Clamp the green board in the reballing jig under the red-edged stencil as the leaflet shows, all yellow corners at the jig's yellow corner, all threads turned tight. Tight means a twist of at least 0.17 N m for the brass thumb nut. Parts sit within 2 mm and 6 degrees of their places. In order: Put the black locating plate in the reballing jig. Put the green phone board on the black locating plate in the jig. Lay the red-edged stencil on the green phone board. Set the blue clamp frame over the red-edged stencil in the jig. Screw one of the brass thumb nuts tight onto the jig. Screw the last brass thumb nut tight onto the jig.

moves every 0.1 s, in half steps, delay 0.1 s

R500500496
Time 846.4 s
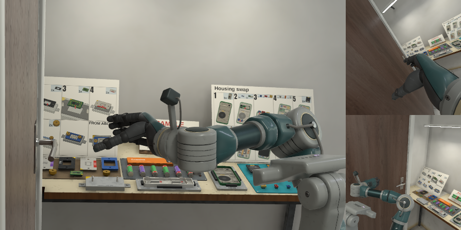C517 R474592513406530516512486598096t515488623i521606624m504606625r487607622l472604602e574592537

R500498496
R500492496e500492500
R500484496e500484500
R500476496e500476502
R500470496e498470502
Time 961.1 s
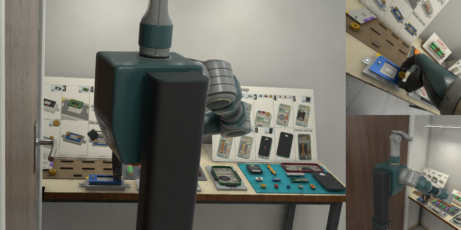C517 R469681667500600503467497594032t513523624i523570625m506570626r490541559l478541554e562615645

R500498496498398502500r500500502l501498504
R500498496498406502500r500500502e528430515
R498498498498418504500r500500502l501499503
R498496500500438504500r500500502
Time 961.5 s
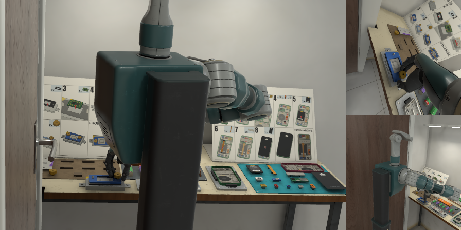C517 R469681667498600501413498549032t515524624i523570625m506570626r490541563l479539558e568600648

R498496500500456502500m500501500r500500502
R500498498500462502500l500500501e473442525
R500498500500464500500r500499501e471446523
R500498502500466500500e480474512
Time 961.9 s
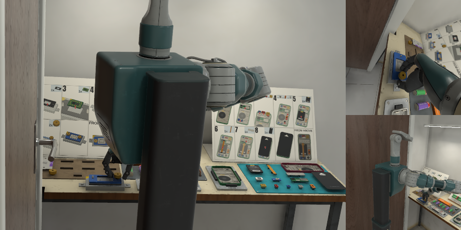C517 R469681667497600501401497516032t515524624i523570625m506571626r490541566l479539559e563589653

R498500498500460500500e494516500
R498498496500452500500e508550488
R498498494498446500500e504568484
R498498496498444502500e492562488
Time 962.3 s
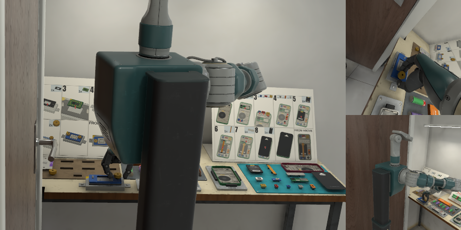C517 R469680667497600500401497485032t515524624i523570625m506571626r490540566l479539560e563597651

R498498496500456502500e486542494
hold
hold
hold
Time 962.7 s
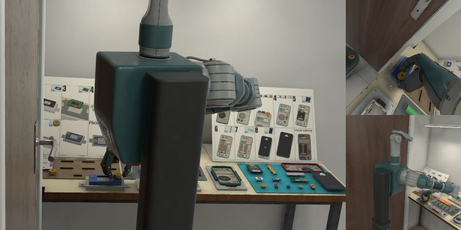C517 R469680667497600498408496461032t515524624i523570625m506571626r490540566l479539560e561602651

R500500498500500500500
hold
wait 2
R498496498t500504501i500496501m500495500
hold
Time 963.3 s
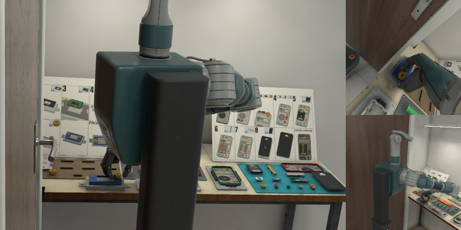C517 R469680667496600498408496461032t515524624i523570625m506571626r490540566l479539560e561602651

R500496498t500504500i500495500m500494500
Rt500505500i500493500m500494500
Rt500505500i500493500m500494500
Rt500502500i500494500m500494500
